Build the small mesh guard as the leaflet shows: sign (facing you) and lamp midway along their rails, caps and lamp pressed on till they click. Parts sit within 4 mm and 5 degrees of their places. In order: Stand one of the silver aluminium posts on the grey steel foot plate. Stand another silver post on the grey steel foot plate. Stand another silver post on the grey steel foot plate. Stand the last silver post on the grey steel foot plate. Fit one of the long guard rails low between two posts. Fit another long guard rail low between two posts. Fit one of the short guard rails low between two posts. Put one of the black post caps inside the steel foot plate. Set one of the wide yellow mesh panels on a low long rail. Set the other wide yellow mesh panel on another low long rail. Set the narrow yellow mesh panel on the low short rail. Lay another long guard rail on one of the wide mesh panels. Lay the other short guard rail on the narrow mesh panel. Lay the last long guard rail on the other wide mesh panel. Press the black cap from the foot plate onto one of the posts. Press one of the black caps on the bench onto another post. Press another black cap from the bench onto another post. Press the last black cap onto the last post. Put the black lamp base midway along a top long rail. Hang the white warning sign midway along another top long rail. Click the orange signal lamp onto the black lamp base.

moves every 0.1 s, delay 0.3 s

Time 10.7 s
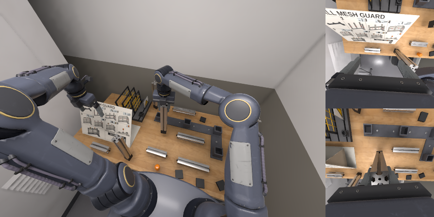C548 R504630362500600500599500483040e555565303 L409620349500600500595500469110e431536277

hold
hold
hold
hold
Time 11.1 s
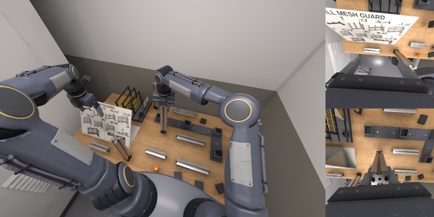C548 R504630362500600500599500483040e557565304 L409620349500600500595500469110e433536278

hold
R503498497
R516497492500501500500
R531495486
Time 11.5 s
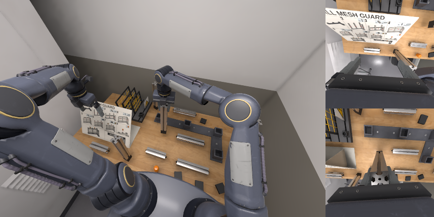C548 R504630362500600500599500483040e557565304 L409620349500600500595500469110e432536278

R543494481500502500500
R548494479500502500500
R549494478500502500500
R548495479500502500500e535488475
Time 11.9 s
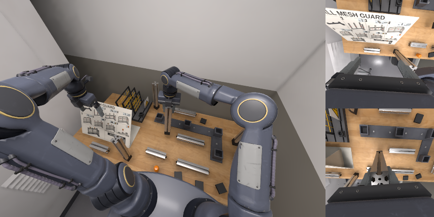C548 R513630358500600500598500482040e563561301 L409620349500600500595500469110e433536278

R549495478499503499500
R549494478
R548494479500502500500
R548495479500503500500
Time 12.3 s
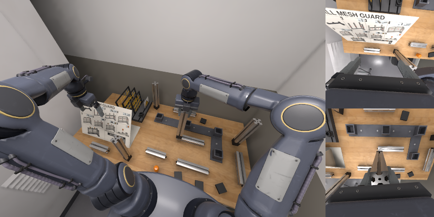C548 R534628349500600500598500479040e580554290 L409620349500600500595500469110e432536279

R549495478
R548494478500502500500
R548494479500502500500e515493468
R548495479500502499500e512495470
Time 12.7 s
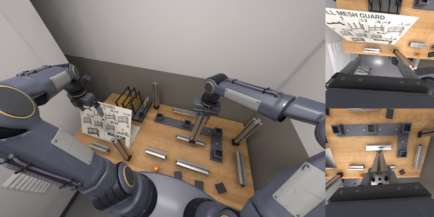C548 R555627340500600500597500475040e591548276 L409620349500600500595500469110e432536279

R549495479500503499500
R547496479
R546500479500502500500
R541506482500502500500
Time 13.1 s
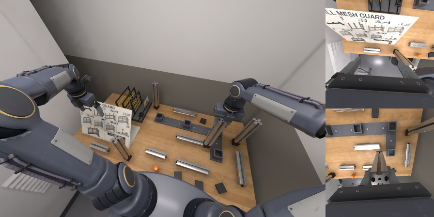C548 R576625331500600500596500472040e597545261 L409620349500600500595500469110e432536279

R527515488
R511520494499501499500
R502514498
R499503499500500500500
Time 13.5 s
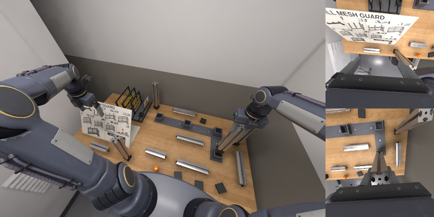C548 R595627324500600501595501469040e598543250 L409620350500600500595500469110e432536279

hold
hold
hold
R500498500
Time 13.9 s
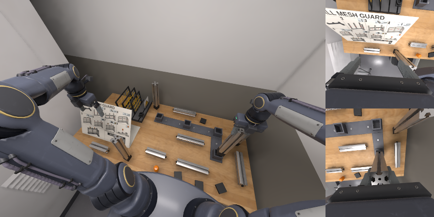C548 R596633323500600500595500469040e600544250 L409620350500600500595500469110e432536279

hold
hold
hold
hold
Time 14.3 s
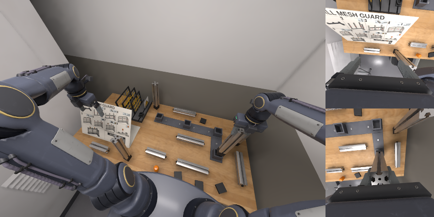C548 R596633323500600500595500469040e600544251 L409620350500600500595500469110e432536279

hold
R499498499
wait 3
R499503500
R497507500501499500500
R498510500
R500509499
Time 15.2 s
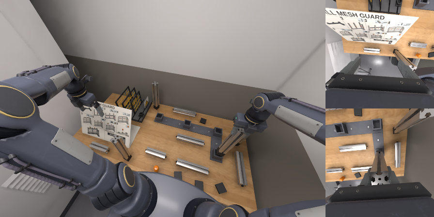C548 R596632323500600500595500469040e600544251 L409620350500600500595500469110e432536279

R500506499
hold
hold
hold
